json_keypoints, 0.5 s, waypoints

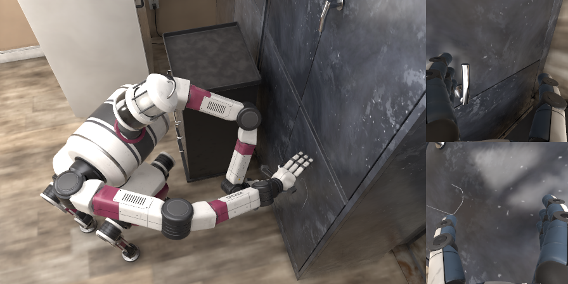R 771 305 786, 27 86 -44, 1 46 89, 126, tips 0 -75 145, 23 74 147, 0 74 147, -23 74 147. L 674 325 478, 53 58 -62, -53 -34 -78, 126, tips 0 76 145, 23 -74 146, 0 -74 147, -23 -74 147. Camera 866 -467 2081, -29 47 -84, 85 53 0
{"right": {"points": [739.3, 202.6, 839.2, 770.5, 271.6, 720.9, 771.8, 338.7, 850.7], "thumb": [0.0, -75.4, 145.1], "index": [23.0, 74.2, 146.5], "middle": [0.0, 73.7, 146.7], "ring": [-23.0, 73.7, 146.7]}, "left": {"points": [610.1, 255.3, 552.5, 635.4, 299.6, 421.7, 712.7, 349.7, 535.1], "thumb": [0.0, 75.5, 144.9], "index": [23.0, -73.8, 146.4], "middle": [0.0, -73.7, 146.9], "ring": [-23.0, -73.9, 146.8]}}

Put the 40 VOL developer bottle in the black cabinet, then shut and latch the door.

{"right": {"points": [739.3, 202.6, 839.1, 770.5, 271.6, 720.8, 771.8, 338.8, 850.6], "thumb": [0.0, -75.3, 145.1], "index": [23.0, 73.6, 146.8], "middle": [0.0, 73.6, 146.8], "ring": [-23.0, 73.6, 146.8]}, "left": {"points": [625.1, 287.0, 513.8, 654.9, 327.7, 382.6, 729.4, 379.6, 497.0], "thumb": [0.0, 75.4, 144.9], "index": [23.0, -73.7, 146.5], "ring": [-23.0, -73.8, 146.8]}}
